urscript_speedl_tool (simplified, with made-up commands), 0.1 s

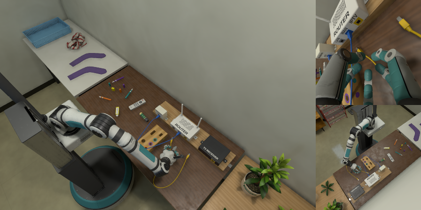R 37 1215 523, 28 64 72, -59 71 -40, 31, tips 0 -24 147, 23 -7 146, 14 19 147, -14 18 147, -22 -7 147. Base. Camera 2049, -4 80 60, 100 5 0

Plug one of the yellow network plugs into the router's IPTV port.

speedl(in_tool([0.012, 0.005, -0.003, 0.00, 0.00, 0.00]), a=5)
rq_move(206)
set_thumb([0.000, 0.000, 0.000])
set_index([0.000, 0.000, 0.000])
set_middle([0.000, 0.000, 0.000])
set_ring([0.000, 0.000, 0.000])
set_little([0.000, 0.000, 0.000])
set_base([-0.002, -0.232, 0.00])
